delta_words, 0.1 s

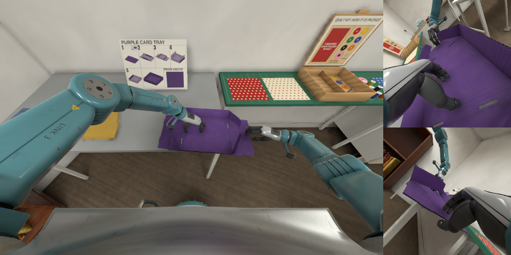R 313 592 357, -59 77 25, -71 -64 30, 27, tips 15 25 124, 21 67 125, 4 67 125. L 10 583 386, 0 100 0, -100 0 -8, 63, tips 16 -8 125, 22 -86 126, 4 -86 125. Base. Head 0 55. Camera 600, 0 82 57, 100 0 0

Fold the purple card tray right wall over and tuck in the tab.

R left 6 up 1 away 2 tipaway 1 tipleft 2 close 1t500500500i500500500m499500500 L left 1 down 8 near 1 tipaway 0 open 2t498501500i500499499m500497501 B500500500
